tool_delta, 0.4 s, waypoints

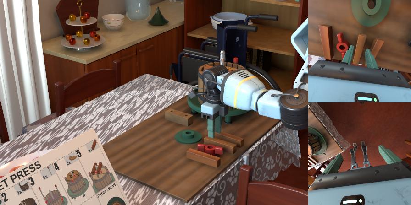R 633 488 2078, 0 100 0, 80 0 60, 110. L 192 832 1533, 1 100 -1, 60 0 80, 35. Base. Camera 906, -1 42 91, 100 3 0

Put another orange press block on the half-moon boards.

R500500500 L502500535500500498500 B500500500
